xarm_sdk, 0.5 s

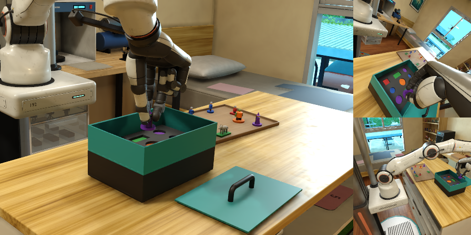R 689 -79 1034, -2 5 -100, -37 93 5, 4, tips 22 54 177, 34 80 177, 9 79 178, -15 61 80, -32 59 72. Base. Camera 1320 -712 1314, -63 72 -31, 74 67 6
arm.set_servo_cartesian([689.4, -79.3, 1034.0, 177.1, -0.2, -158.4])
arm.set_gripper_position(27)
arm.move_thumb(22.2, 53.5, 176.8)
arm.move_index(33.7, 79.6, 177.5)
arm.move_middle(9.3, 78.8, 178.1)
arm.move_ring(-14.8, 61.2, 79.7)
arm.move_little(-31.5, 59.3, 72.2)
base.move(0.0, 0.0, 0.0)

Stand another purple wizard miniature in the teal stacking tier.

arm.set_servo_cartesian([691.0, -78.8, 1029.7, 177.4, 0.4, -157.9])
arm.set_gripper_position(0)
arm.move_thumb(22.1, 61.2, 174.6)
arm.move_index(32.9, 76.7, 176.5)
arm.move_middle(8.7, 74.0, 176.4)
arm.move_ring(-15.1, 61.6, 79.5)
arm.move_little(-31.0, 59.2, 72.1)
base.move(0.1, 0.1, 0.0)
